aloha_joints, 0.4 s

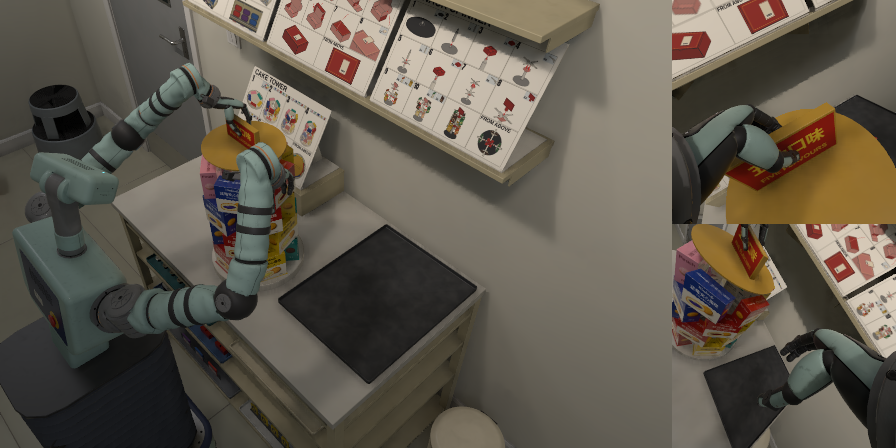R joints 116 83 -42 76 156 -140 61, 455 -342 535, 0 0 -100, 90 43 0, 61, tips 13 3 105, 18 76 106, 3 76 106. L joints 120 31 -39 58 109 -116 98, 583 -22 506, -1 -40 -92, -100 2 0, 11, tips 13 -28 104, 17 -51 105, 4 -52 105. Torso joints 202. Base. Camera -142 -1158 1417, 50 52 -69, 73 -69 1
[2.096, 0.538, -0.687, 1.009, 1.896, -2.018, 1.703, 0.14, 0.013, -0.028, 0.104, 0.017, -0.051, 0.105, 0.004, -0.052, 0.105, 2.032, 1.443, -0.734, 1.333, 2.719, -2.448, 1.062, 0.75, 0.013, 0.003, 0.105, 0.018, 0.076, 0.106, 0.003, 0.076, 0.106, 0.202, 0.000, 0.000, 0.000]

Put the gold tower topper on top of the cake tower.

[2.112, 0.507, -0.696, 0.994, 1.881, -2.003, 1.715, 0.00, 0.015, -0.042, 0.099, 0.017, -0.040, 0.101, 0.004, -0.047, 0.103, 2.032, 1.443, -0.734, 1.334, 2.719, -2.447, 1.063, 0.76, 0.013, 0.002, 0.105, 0.018, 0.076, 0.106, 0.003, 0.076, 0.106, 0.202, 0.000, 0.000, 0.000]
